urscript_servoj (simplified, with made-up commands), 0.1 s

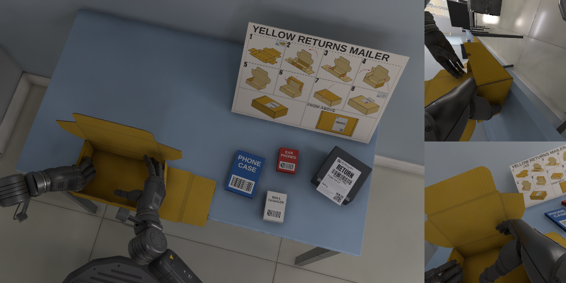R joints 17 35 -42 130 -3 -59 107, 439 -57 891, 39 73 -56, 90 -44 5, 96, tips 15 -12 123, 21 106 124, 4 106 125, -12 107 121, -28 104 102. L joints 34 49 -58 121 32 -45 -43, 446 116 808, 73 8 -68, 2 99 13, 6, tips 16 -44 124, 21 -66 125, 4 -65 125, -12 -63 121, -27 -65 109. Torso joints 274. Base. Camera 189 -330 2082, 31 7 -95, 24 -97 1
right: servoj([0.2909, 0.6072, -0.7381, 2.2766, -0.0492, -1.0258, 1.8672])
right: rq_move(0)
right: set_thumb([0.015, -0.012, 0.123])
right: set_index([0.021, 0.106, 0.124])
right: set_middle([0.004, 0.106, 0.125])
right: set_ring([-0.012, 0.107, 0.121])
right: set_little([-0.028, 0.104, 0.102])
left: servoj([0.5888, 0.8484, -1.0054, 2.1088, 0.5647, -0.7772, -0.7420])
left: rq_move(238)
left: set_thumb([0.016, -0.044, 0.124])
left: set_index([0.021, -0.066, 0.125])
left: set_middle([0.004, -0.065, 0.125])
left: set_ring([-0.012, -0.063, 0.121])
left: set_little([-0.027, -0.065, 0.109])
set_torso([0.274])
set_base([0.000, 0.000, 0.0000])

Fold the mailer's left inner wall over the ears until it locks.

right: set_index([0.021, 0.107, 0.124])
right: set_middle([0.004, 0.106, 0.126])
right: set_ring([-0.013, 0.107, 0.121])
left: servoj([0.5804, 0.8498, -1.0085, 2.1046, 0.5504, -0.7722, -0.7452])
left: rq_move(255)
left: set_thumb([0.016, -0.049, 0.122])
left: set_index([0.021, -0.062, 0.123])
left: set_middle([0.004, -0.065, 0.124])
left: set_ring([-0.012, -0.061, 0.120])
set_base([0.000, 0.000, 0.0001])
